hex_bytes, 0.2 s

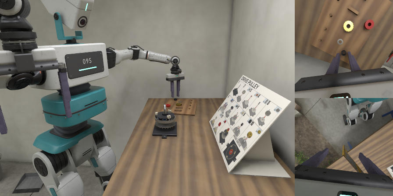R -275 172 418, 0 100 0, 82 0 57, 128. L 191 404 1338, 0 100 0, -94 0 -35, 33. Camera 1273, -1 30 95, 100 5 0

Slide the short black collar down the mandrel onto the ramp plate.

80080080080080080000080B7FC89C800800800BDB
